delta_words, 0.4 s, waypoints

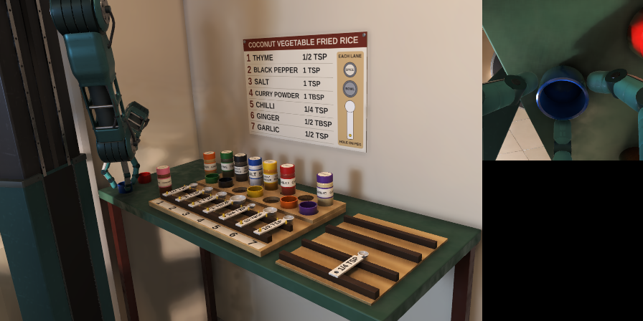R -423 451 1364, 0 100 -1, 100 0 -5, 52, tips 0 -35 152, 30 17 152, -30 17 152. Base. Camera 479, -2 28 96, 100 7 0

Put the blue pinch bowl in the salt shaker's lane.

R down 2 tipaway 0 close 24t500511498i487492497m512493497 B500500500
